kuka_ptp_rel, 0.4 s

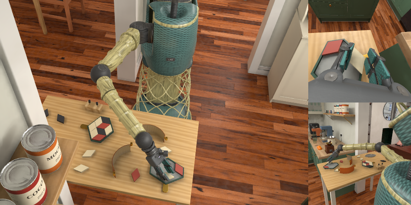R joints 97 27 75 66 119 41 -27, 1041 -37 953, 40 56 -73, 81 -58 0, 41. Torso joints 583. Camera 1868 -182 2456, -66 4 -75, 0 100 5

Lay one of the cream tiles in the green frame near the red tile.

PTP_REL {A1 -0.91, A2 -0.01, A3 -0.18, A4 0.18, A5 -0.41, A6 -0.95, A7 -0.08}
GRIP(31.2)
